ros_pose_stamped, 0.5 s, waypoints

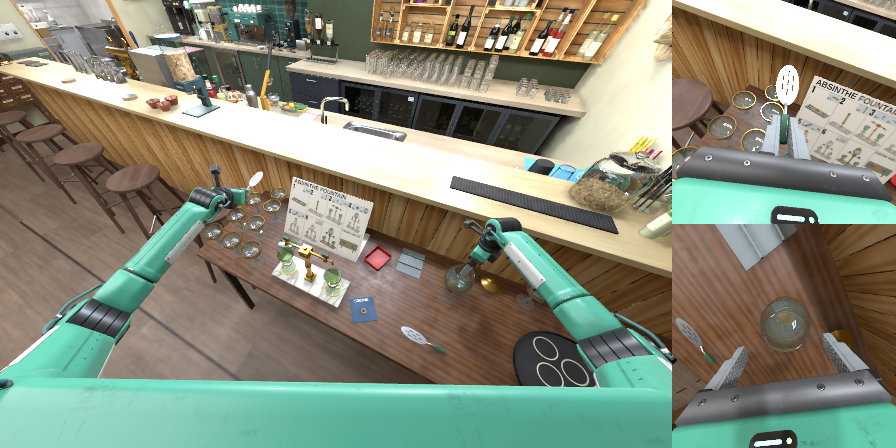R 594 -504 193, 0 2 -100, 67 -74 -2, 104. L 801 361 368, 84 -15 -52, -17 -99 0, 11. Base. Camera 136 1 929, 67 1 -75, 1 -100 0
right_pose: {position: {x: 0.5942, y: -0.5045, z: 0.1935}, orientation: {x: -0.933, y: -0.360, z: -0.004, w: 0.010}}
right_gripper: {position: 0.1039}
left_pose: {position: {x: 0.8012, y: 0.3613, z: 0.3679}, orientation: {x: 0.869, y: -0.074, z: 0.488, w: 0.043}}
left_gripper: {position: 0.0113}
base: {forward: 0.0000, left: 0.0000, turn_left: 0.000}

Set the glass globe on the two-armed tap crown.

right_pose: {position: {x: 0.5950, y: -0.5058, z: 0.1342}, orientation: {x: -0.935, y: -0.355, z: 0.003, w: 0.002}}
left_pose: {position: {x: 0.8008, y: 0.3612, z: 0.3683}, orientation: {x: 0.868, y: -0.074, z: 0.488, w: 0.043}}
left_gripper: {position: 0.0002}
base: {forward: 0.0000, left: -0.0001, turn_left: 0.000}
